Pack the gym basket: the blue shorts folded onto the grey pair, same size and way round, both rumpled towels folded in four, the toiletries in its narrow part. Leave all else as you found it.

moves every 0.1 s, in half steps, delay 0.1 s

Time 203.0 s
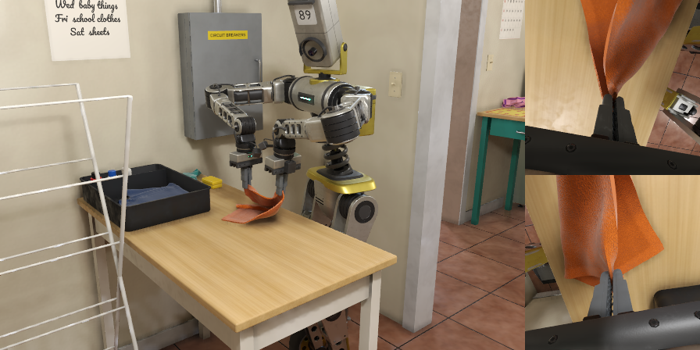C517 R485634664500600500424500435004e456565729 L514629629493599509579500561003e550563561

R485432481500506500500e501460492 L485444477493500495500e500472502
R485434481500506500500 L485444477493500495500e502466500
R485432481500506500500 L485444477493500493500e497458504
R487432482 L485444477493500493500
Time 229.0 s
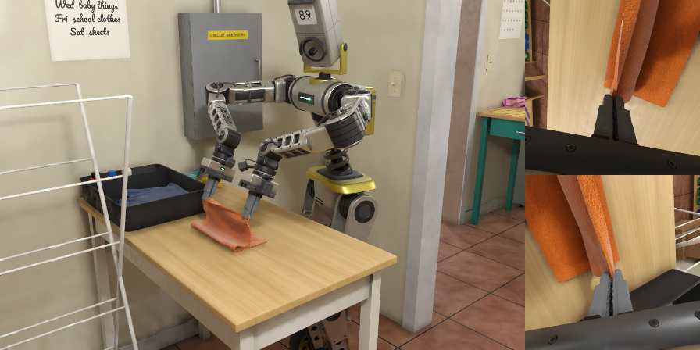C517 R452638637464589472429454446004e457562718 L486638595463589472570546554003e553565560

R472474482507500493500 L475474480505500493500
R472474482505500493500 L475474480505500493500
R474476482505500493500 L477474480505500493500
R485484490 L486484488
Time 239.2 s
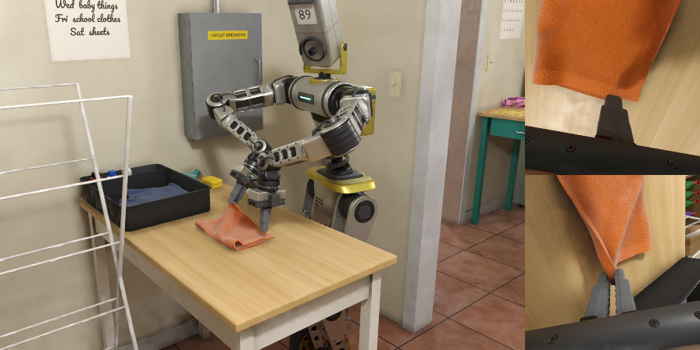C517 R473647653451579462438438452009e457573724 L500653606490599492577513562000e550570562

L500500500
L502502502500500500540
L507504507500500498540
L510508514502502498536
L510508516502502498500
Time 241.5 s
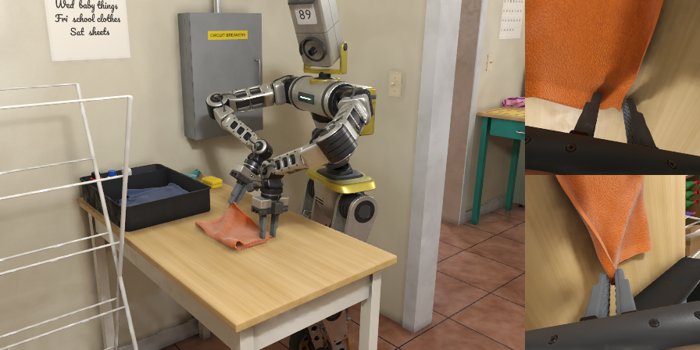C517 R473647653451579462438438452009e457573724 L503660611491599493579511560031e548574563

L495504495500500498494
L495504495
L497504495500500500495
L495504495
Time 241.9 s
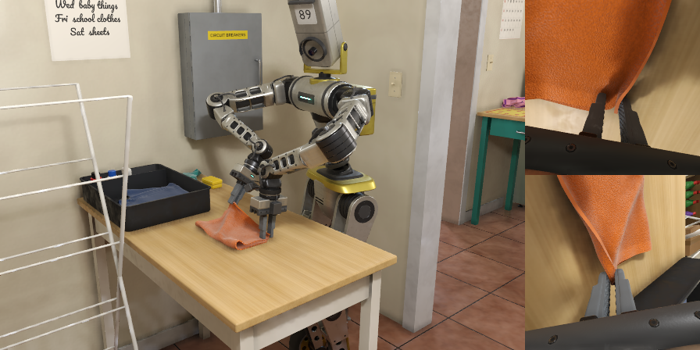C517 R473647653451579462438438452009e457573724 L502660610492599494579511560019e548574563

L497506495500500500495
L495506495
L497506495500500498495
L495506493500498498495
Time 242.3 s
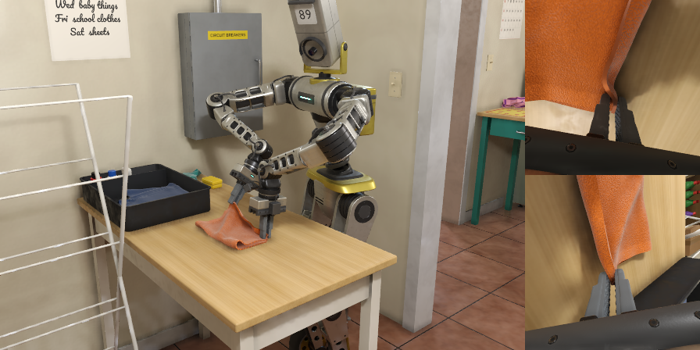C517 R473647653451579462438438452009e457573724 L501660609491599494579511560009e548574563

L495506493
L497506495500500500500
hold
L499506496
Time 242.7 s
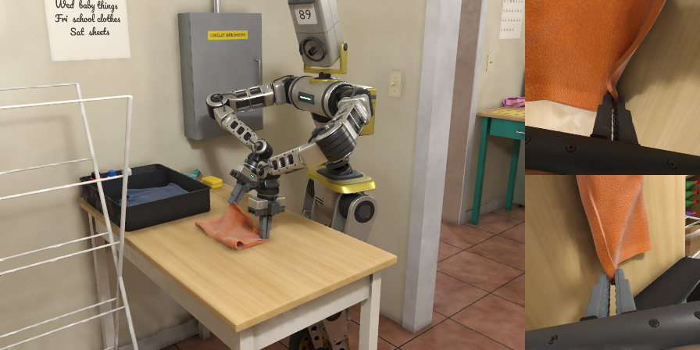C517 R473647653451579462438438452009e457573724 L501660609492599494579510561004e548574563

hold
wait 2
R489500492503500494500 L497494493498498502500
R480500485507500491500 L496480489
R476498482510500489500 L496472489498500502490
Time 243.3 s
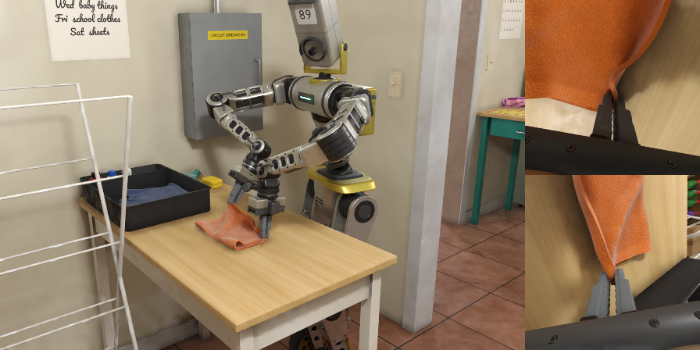C517 R472648653452580463437440452009e457572724 L500659608491599493579511561004e548574563

R478496482510500489500 L496470489497500504500
R474492482508500489500 L488468484497500506500
R473486480508500489500 L477466478495500505500
R469482477507500491500 L473466476495500503500e501476496
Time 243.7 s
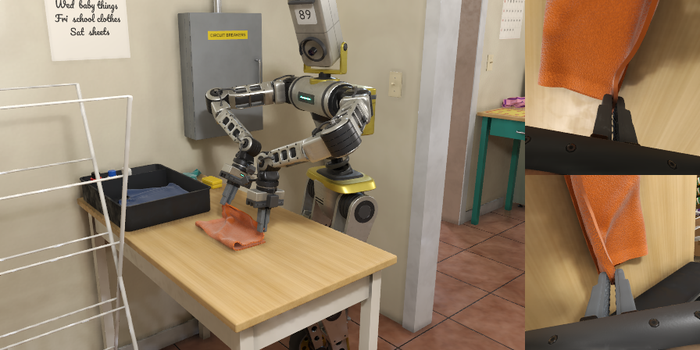C517 R466646648460586469432449448009e457568723 L498652605488599491578515560004e551571562

R469480477507500491500 L474466474497500504500e500476498
R471480477508500489500 L476466474497500506500
R471480477507500491500 L476466474495500505500
R473478478505500493500 L475470476
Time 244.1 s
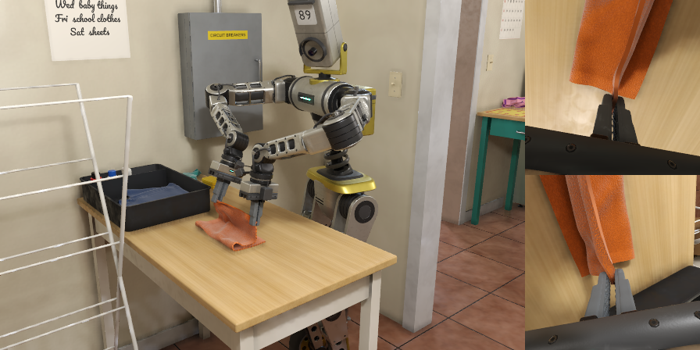C517 R459642643466591475428458445009e457564720 L493644599484598488578520560004e551566561

R475476480505500493500e502480486 L475472480
R474474482505500493500e502480488 L477472480
R474474482505500493500e502486488 L475470480e498490500
R474476482505500493500e504490486 L475472480e496490501
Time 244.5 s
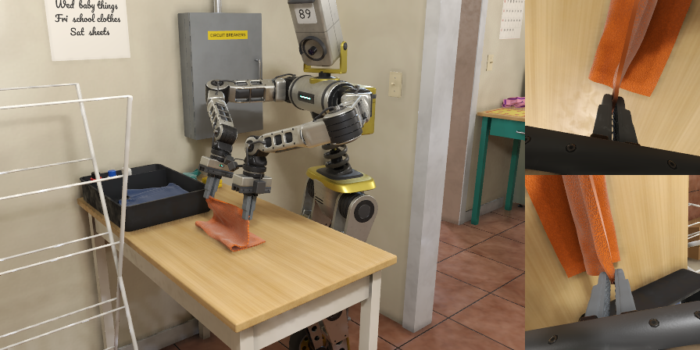C517 R454636639472593478426464443008e458560717 L487638595484598487578520560004e551562561

R474476482505500493500 L477474480
R474474482505500493500 L477472480
R474474482505500493500 L475472480
R471476479507500495500 L471472475
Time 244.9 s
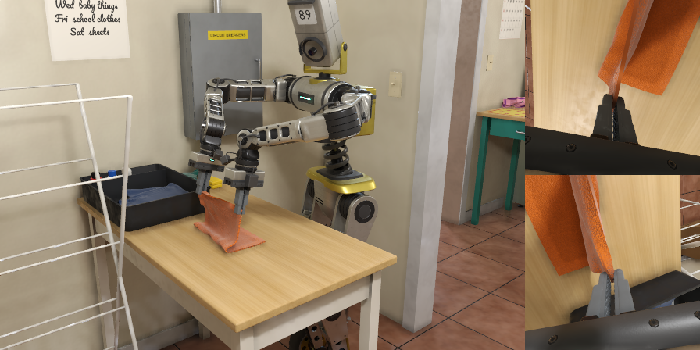C517 R448631634477596482424471442007e458558714 L482632590484598487578520560004e551560561

R466478474505500495495 L470476473
R464480474505500493500 L466476472
R467482477505500493500 L467478475
R480488487 L480488485
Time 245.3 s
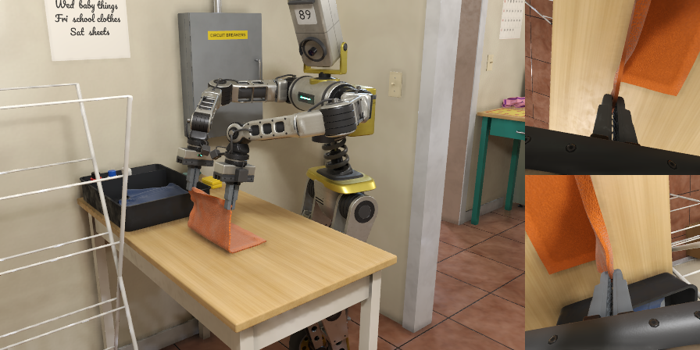C517 R441626629483598486423478441004e461558708 L475626585484598487578520560004e548558562

L495496495
hold
hold
hold
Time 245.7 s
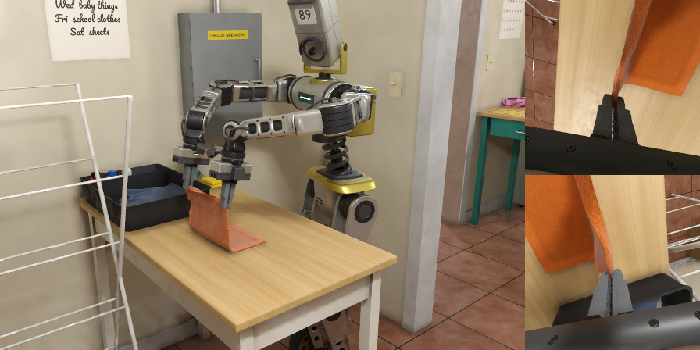C517 R439625628483598487422479441004e462559705 L473625584484598487578521560004e547558562

hold
hold
hold
hold
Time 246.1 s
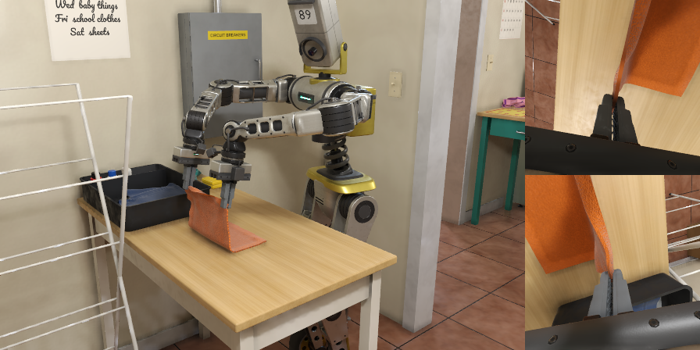C517 R439625628483598487422479441004e462559705 L473625583484598487578521560004e547558562

hold
hold
hold
R509510509499500504500 L511508508497500504500
R519518519497500506500 L522518518495500507500
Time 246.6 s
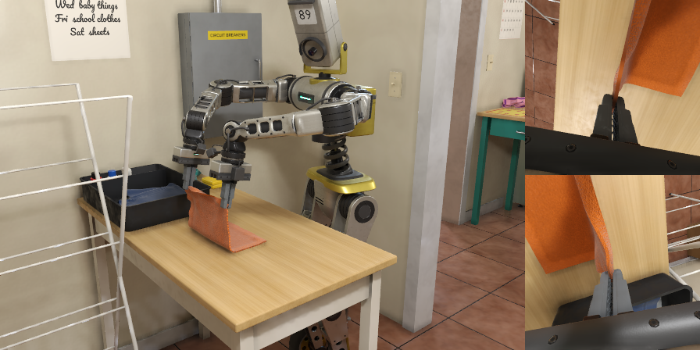C517 R439625628483598487422479441004e462559705 L473625583484598487578521560004e547558562

R525522524495500507500e489492533 L527522522495500509500
R525522524495500507500 L527520522495500507500e515504494
R527522524497500506500 L529522523495500507500e511504496
R529524525495500505500 L529526523495500507500e509504495
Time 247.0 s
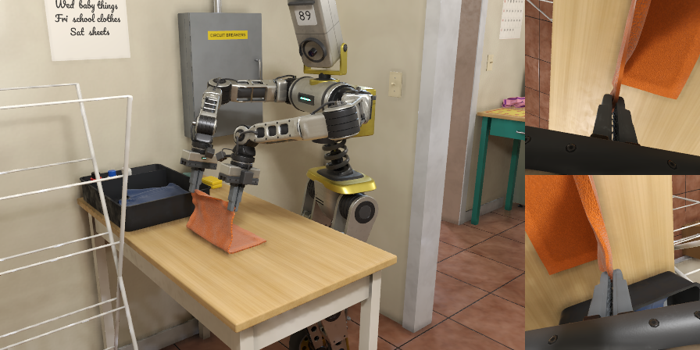C517 R444629632479596484424473441004e459557711 L478629587479596484576526559004e551560561

R531530525495500507500 L533530523495500507500
R531528523495500507500 L533526523493500507500
R531532525 L533532523
R531536525500500502500 L533538523
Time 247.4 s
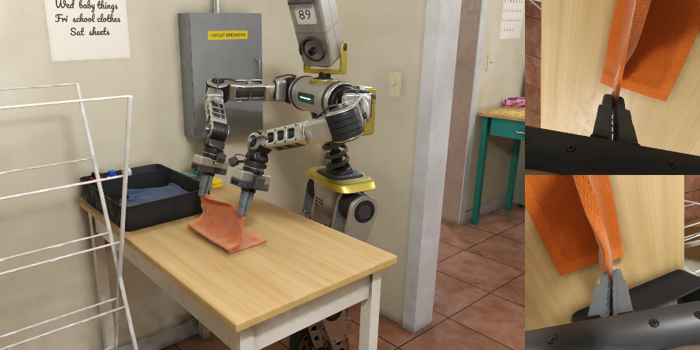C517 R451635638474594480425467442004e458558716 L485635593473594480575534557004e553562560

R531538525 L531538523
R531538523 L531538523
R525536522502500498500 L527536520
R521532519 L524532518502500498500
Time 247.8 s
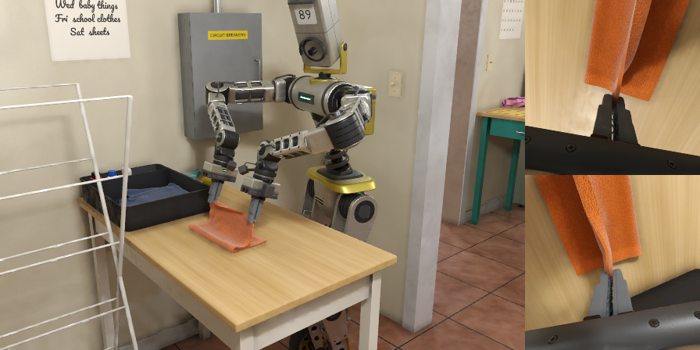C517 R458643643473594480425466443004e457562718 L492644599473594479574534557004e553566560

R520532517503500496500 L522532516503500496500
R520532515503500496500 L522532514503500496500
R520536515505500495500 L520536513503500494500
R518536515505500495500 L516536513505500493500
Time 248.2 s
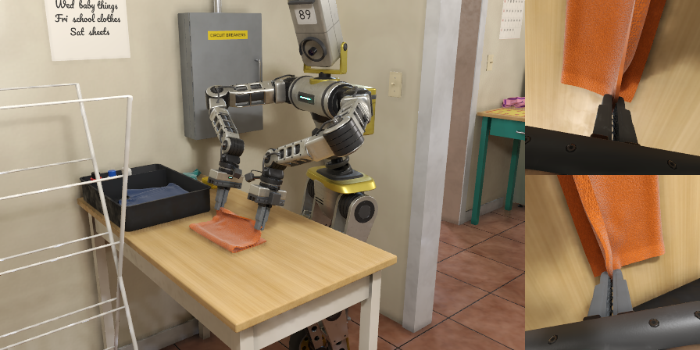C517 R462651647476595481425469442004e457566719 L497651602475595481575531558004e552570561

R509524507 L509524507
R502508502 L504508501
hold
hold
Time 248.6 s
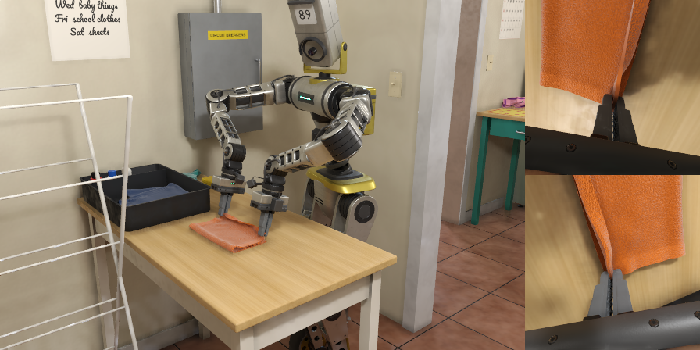C517 R465656649478596483424472441004e458569719 L499656604478596483576528559004e551573562

R502500502502500498521 L502500500500500500521
L504500503
R504498501
R506498503500500502539 L504498503500500500539
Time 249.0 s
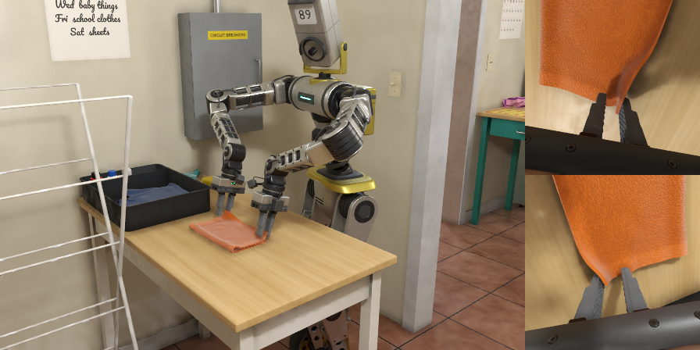C517 R465656649479596484424473441025e458569719 L500656604478596483576528559018e552573562

R505500505 L505498505
R505500505500500500500 L505500505
R507500505 L505500505
R507500505 L507500505
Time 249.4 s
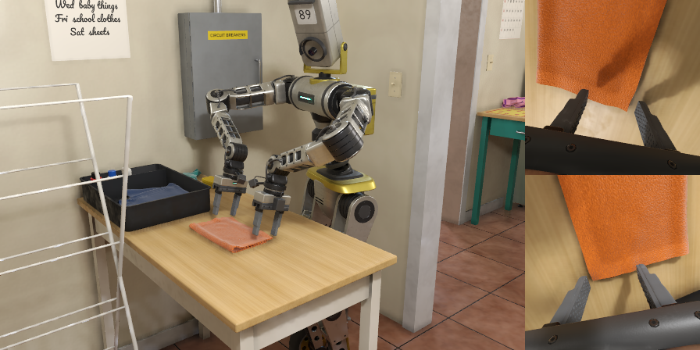C517 R466656650478596484424473441064e458569719 L501656605478596483576528559064e552573562

R507500505 L507500505
R507500505 L507500505
hold
hold
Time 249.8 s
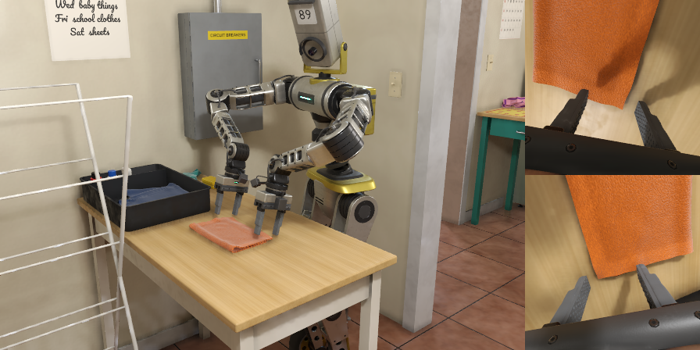C517 R468655651478596484424473441064e458569720 L502656606478596483576528559064e552573562

hold
hold
hold
L498500502
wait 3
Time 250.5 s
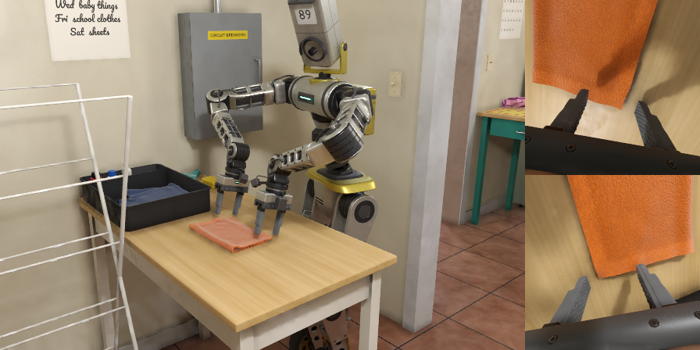C517 R468656651478596484424473441064e458569720 L502656607478596483576528559064e552573562

R512504486503500494500 L490504513503500494500
R522508473505500491500 L480506525507500491500
R525510467508500489500 L475508531510500489500e457498516
R521508469508500489500 L477508529508500489500
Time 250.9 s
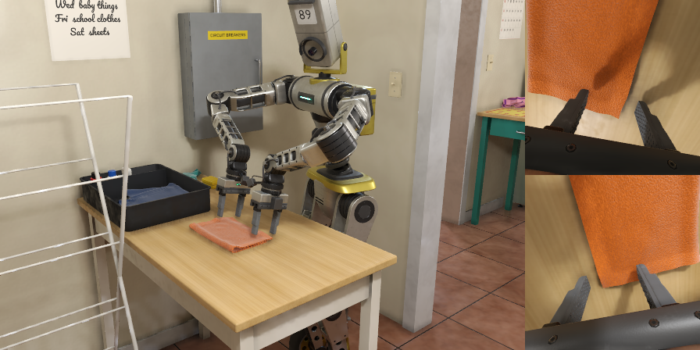C517 R471657647483598487423478441064e459570716 L499657610482598487577522560064e548574563

R511510479 L483510516
R500512490 L490512500502500498500
R491506493 L493508493
R487502492 L491502493
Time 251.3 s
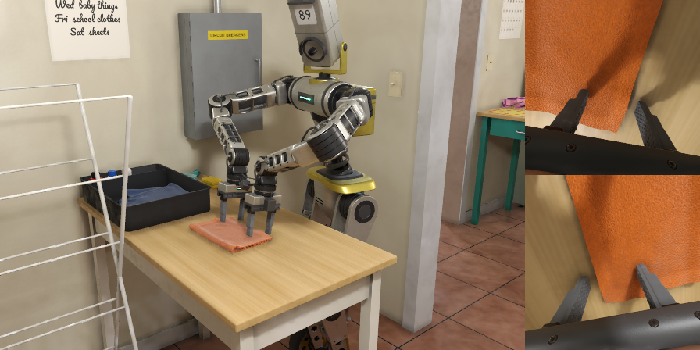C517 R473659643486599490422483440064e461573711 L496659612486599490578517560064e542574565

R489500492 L489500492
R489500492e501494494 L487500492
R489500490 L487500492
R487500490 L489500490
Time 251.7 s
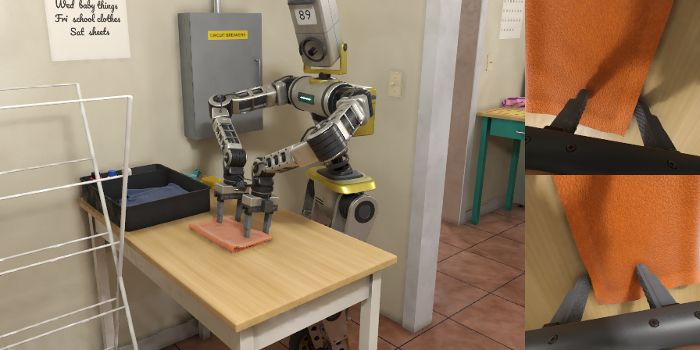C517 R470659642486599489422483440064e461573710 L494659611486599490578517560064e542574565

R487500492 L489500490
R489500492 L489500492
R489500492 L489500492
R489500492 L487500492
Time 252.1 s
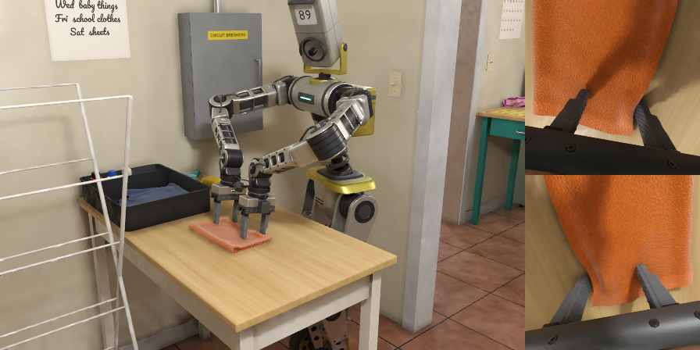C517 R467659640486599490422483440064e461573709 L491659609486599490578517560064e542574565

R489500490 L487498492
R489500490 L489500492
L495500495
hold
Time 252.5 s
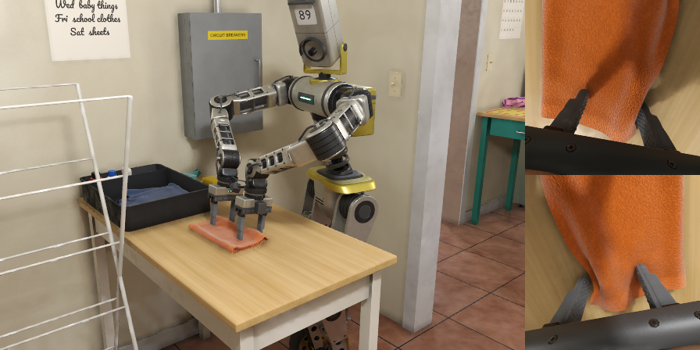C517 R465659638486598489422483440064e462573708 L489659607486599490578517560064e541574566

hold
L500500498
R502500502 L502500500
R512498512 L515500508
R523496522 L528498518
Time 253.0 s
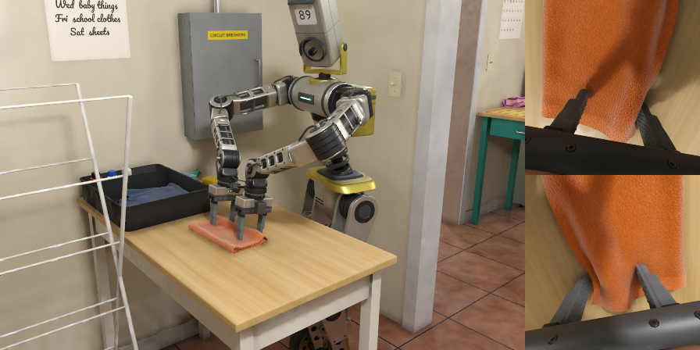C517 R465659638486598489422483440064e462573708 L489659607486599490578517560064e542574566

R529496525 L533496521
R529496525500500500490 L531496519500502498478
R515494523503500496478 L528496504501502496500
R499490522505500493500 L522492491503500494500
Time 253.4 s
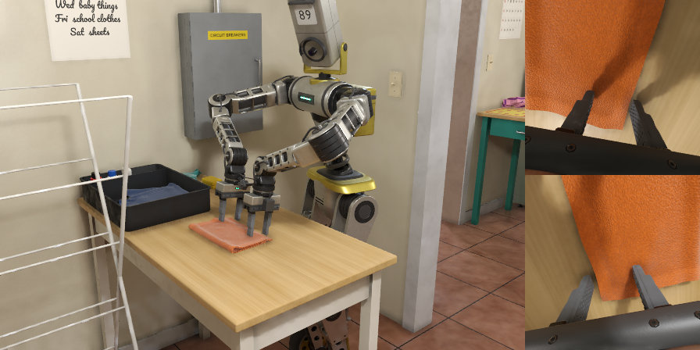C517 R471658643486598489422482440054e460572711 L495658611487599490578517560049e543574565

R491490521505500493500 L519490485505500493500
R493490521505500493500e493484517 L519488485507500493500
R493490521505500493500 L519488483507500493500
R493490519505500493500 L517490482505500493500
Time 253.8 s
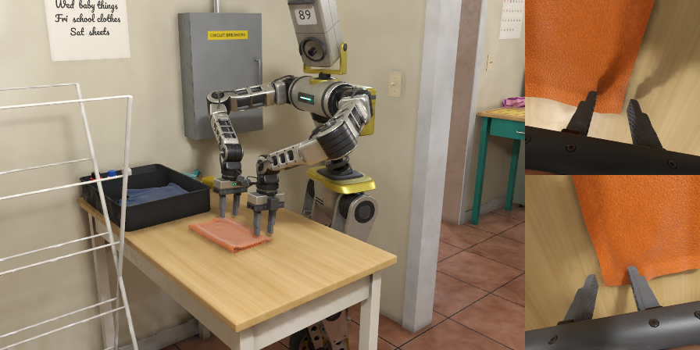C517 R470656648492599493421489440042e459570715 L501656608492599494579510560042e548572563

R496494514 L510494489
L502498498500500498500
R500500500
hold
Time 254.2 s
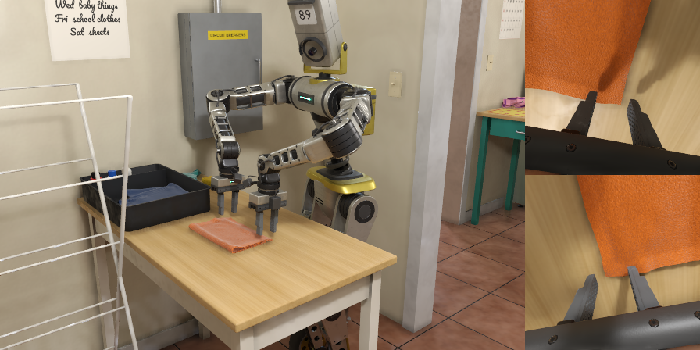C517 R469655651494600495421493439042e458569717 L502655606495600496579507560042e551571561

R498502498 L500502498
R497512495500498502500 L501512496498500502500
R495522493499498504500 L501522494497498504500e498504502
R495522495 L501522496
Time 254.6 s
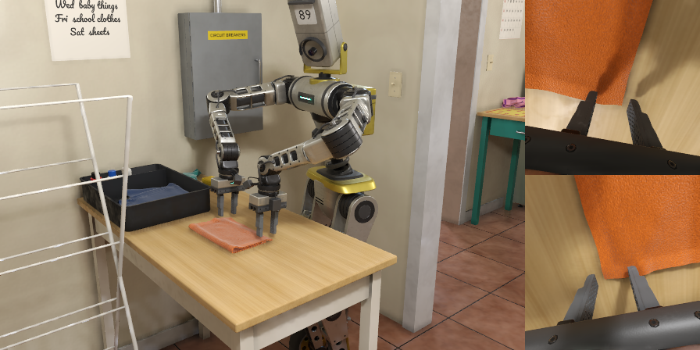C517 R469656650494600495421492439042e458569716 L502656606494600495579508560042e551571561

R498516498 L498514500500500502500
R500512500 L500512502
R500510500 L500510500
R500508500 L500506500
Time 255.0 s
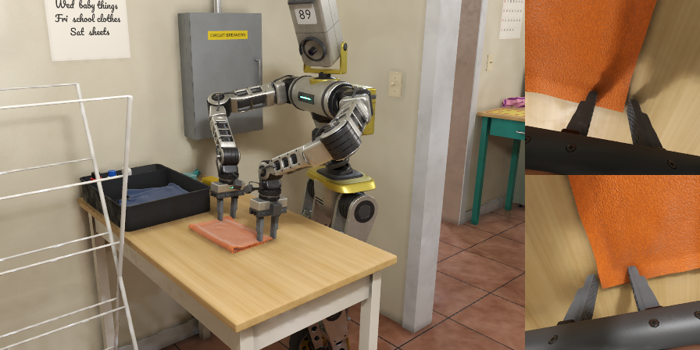C517 R468660649493600495421491439042e459572715 L502660605493600494579510561042e551572562

L500504500
hold
hold
R498504500500500500494 L498502500500500498495
R496504497500500500489 L496502497500500498489
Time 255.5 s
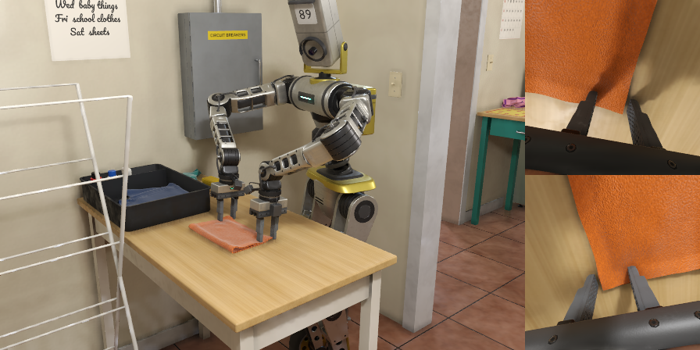C517 R468660649492600494422490439041e459572715 L502660605492600494579510561042e550572562

R496504497 L497502495
R496502497500500498494 L497502495500500500494
R494504497 L495504495
R494504497500500500495 L497504495500500500494
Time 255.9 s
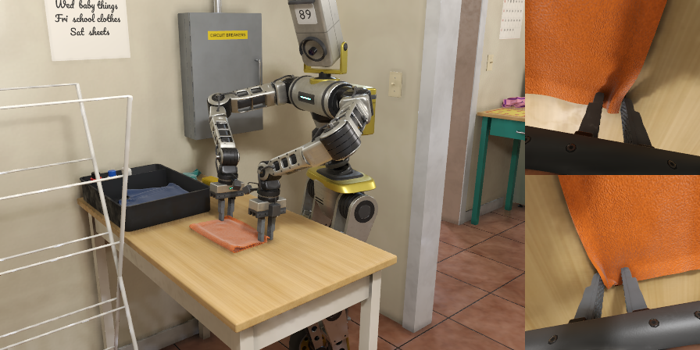C517 R467660649492600494422490439025e459572715 L501660605492600494579510561025e550572562

R494504497 L497502495
R494504497502502498494 L497502495500500498495
R494504497 L495502495
R494504497500500500494 L495504495500500500495
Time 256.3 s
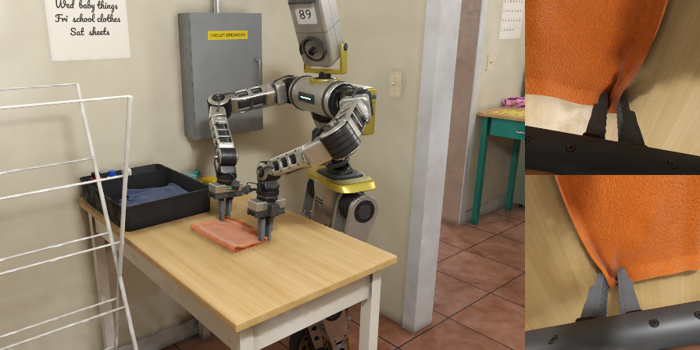C517 R466660648493600495421491439015e459572714 L501660604493600494579510561014e550572562

R494504497 L495504495
R494504497500500500495 L495502493500500498495
R492504497 L495502493
R492504497 L495504495
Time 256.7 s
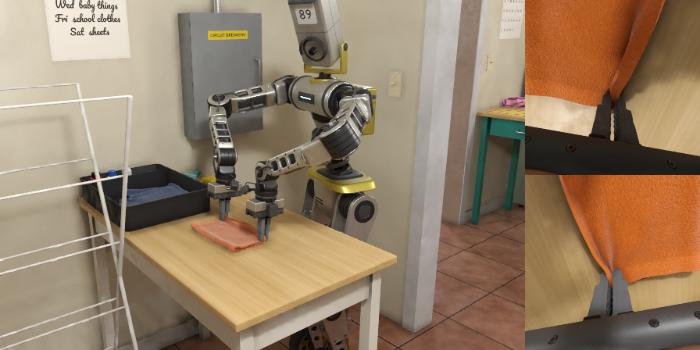C517 R465659647492600494421490439004e460572714 L499659603493600494579509560006e550572562

L497504495
hold
hold
R494484499 L495484493498498502500
R488466496 L487466490
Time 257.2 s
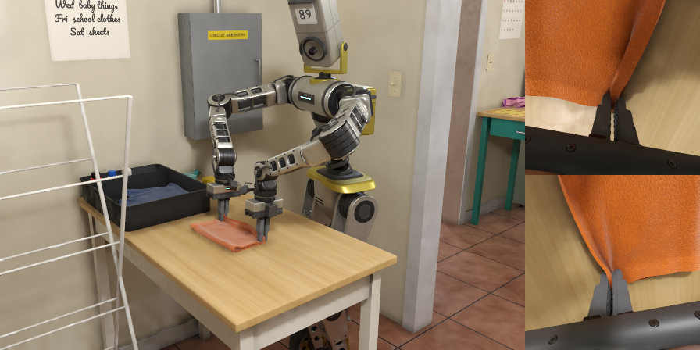C517 R465659647492600494421490439004e460572714 L499659603493600494579509560006e550572562

R481458489500500502500 L480460487500500502500
R476460484499500504500 L476460482497500504500
R473462480 L475462480
R473464480498500502500 L475462480498500502500
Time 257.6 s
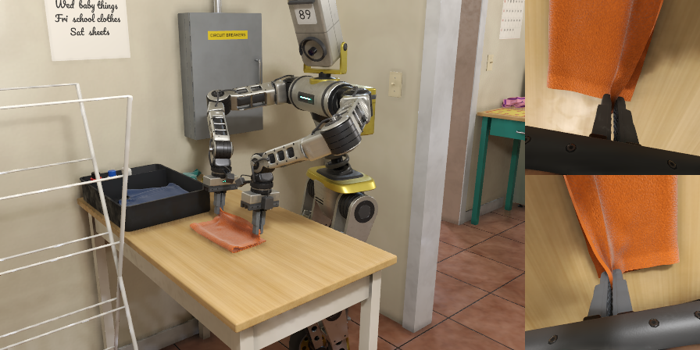C517 R462653645491599494421489439004e459568714 L496653601491599493579511561005e551568561

R471464479e501476494 L473462480498500502500
R473464480497500504500 L473464480
R471464477 L471466477500500502500
R467466477 L469466475
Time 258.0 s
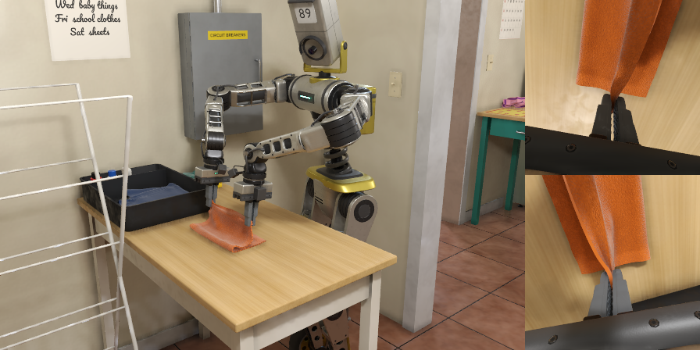C517 R455643640489599492422487439004e459564712 L489643596489599492578513561005e550564561

R466466474 L467466475
R467468475 L466466474
R467466475 L466466474
R465468476 L467468475
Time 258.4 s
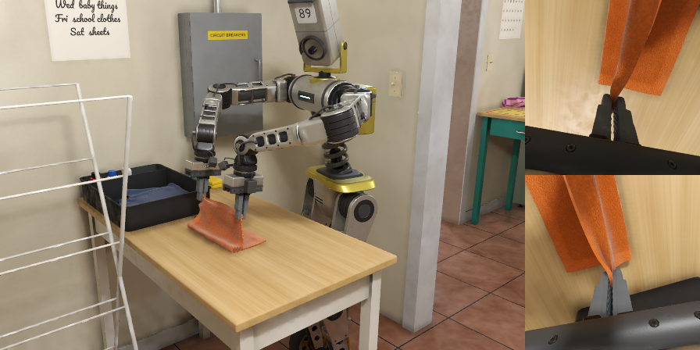C517 R449637635489599492422486439004e460562708 L483637591489599492578514561005e549562561

R467474477 L467476475
R467482477 L469482475
R467488477 L469486475
R471488477 L471488477
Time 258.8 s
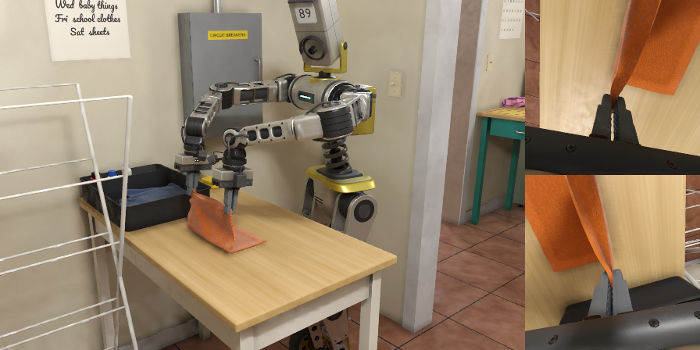C517 R441630629489599492422486439004e463561703 L475630585489599492578514561005e546560562

R482492487 L482494485
R496500497e501500494 L496500497498500502500e496492501
R511516510500500502500e494498515 L513514510
R523528520497500504500 L525526520497500504500
